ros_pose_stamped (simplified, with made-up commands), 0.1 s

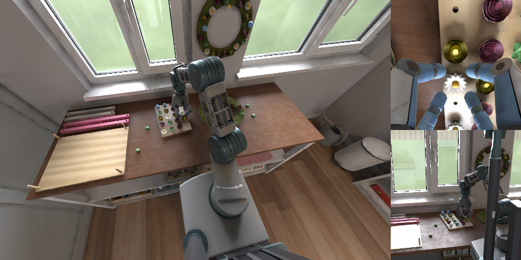R 623 109 827, 0 0 -100, 61 79 0, 49, tips 0 -34 158, 35 0 157, 0 34 158, -35 0 157. Base. Camera 10 148 1490, 56 -12 -82, -21 -98 0
pose: {position: {x: 0.6233, y: 0.1091, z: 0.8272}, orientation: {x: -0.322, y: -0.947, z: -0.001, w: 0.002}}
gripper: {position: 0.0489}
thumb: {thumb_x: 0.0000, thumb_y: -0.0342, thumb_z: 0.1576}
index: {index_x: 0.0347, index_y: 0.0000, index_z: 0.1574}
middle: {middle_x: 0.0000, middle_y: 0.0338, middle_z: 0.1578}
ring: {ring_x: -0.0351, ring_y: 0.0000, ring_z: 0.1574}
base: {forward: 0.0000, left: 0.0000, turn_left: 0.000}

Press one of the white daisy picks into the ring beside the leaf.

pose: {position: {x: 0.6233, y: 0.1092, z: 0.8211}, orientation: {x: -0.322, y: -0.947, z: -0.001, w: 0.001}}
gripper: {position: 0.0390}
thumb: {thumb_x: 0.0000, thumb_y: -0.0292, thumb_z: 0.1576}
index: {index_x: 0.0298, index_y: 0.0000, index_z: 0.1574}
middle: {middle_x: 0.0000, middle_y: 0.0278, middle_z: 0.1578}
ring: {ring_x: -0.0301, ring_y: 0.0000, ring_z: 0.1574}
